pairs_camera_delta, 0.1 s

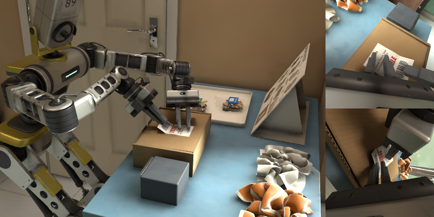R -3 40 1350, 71 70 8, 64 -60 -49, 7. L 71 57 1342, 4 93 -36, -100 2 -6, 20. Base. Camera 717, 1 -91 -42

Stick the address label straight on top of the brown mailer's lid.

R: position x=-21 y=-6 z=+1 rotation rx=+0.5 ry=-0.4 rz=+0.6 grip=+2 | L: position x=+0 y=+10 z=+4 rotation rx=+1.1 ry=-0.3 rz=+0.7 grip=+1 | base forward=+0 left=+0 turn_left=+0.0
